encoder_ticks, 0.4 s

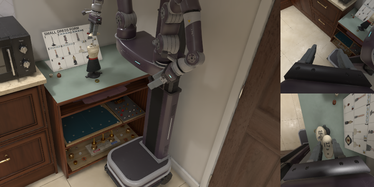R joints 88 14 27 112 25 29 66, 119 -505 1125, 21 2 -98, 6 -100 -1, 35. L joints 70 1 29 117 -141 -68 -152, 251 331 1234, 42 -58 -70, -82 -58 -1, 69. Torso joints 898. Base. Camera 941 1085 1884, -52 -63 -58, -80 59 7
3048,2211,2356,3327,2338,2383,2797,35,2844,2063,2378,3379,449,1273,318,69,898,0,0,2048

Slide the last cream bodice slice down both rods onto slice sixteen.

2977,2176,2385,3375,2391,2332,2810,25,2845,2062,2378,3380,449,1273,318,69,898,0,0,2048
